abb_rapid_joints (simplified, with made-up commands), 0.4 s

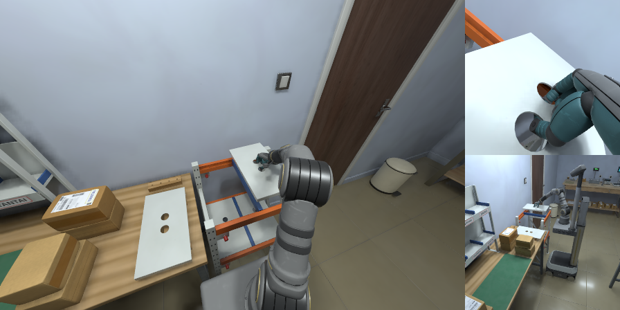R joints 32 23 -3 101 59 37 -76, 526 -189 162, 12 16 -98, 99 1 12, 0, tips 15 34 91, 16 42 92, 5 37 54. Torso joints 527. Base. Camera 21 130 711, 73 -25 -63, -33 -94 0
MoveAbsJ [32.3,23.1,-2.6,100.7,59.2,37.1,-75.7], v10, fine, tool0;
g_MoveTo 0.0;
Set_thumb [14.5,34.4,90.9];
Set_index [16.1,41.6,91.7];
Set_middle [5.5,37.3,54.3];
Set_torso [527.1];
Set_base [0.0,0.0,0.0];

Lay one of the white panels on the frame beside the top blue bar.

MoveAbsJ [35.8,26.4,-2.7,99.0,61.1,38.8,-80.5], v100, fine, tool0;
g_MoveTo 0.4;
Set_thumb [17.6,52.0,78.3];
Set_index [20.2,26.6,79.1];
Set_middle [5.4,38.1,54.0];
Set_base [0.0,0.1,0.0];
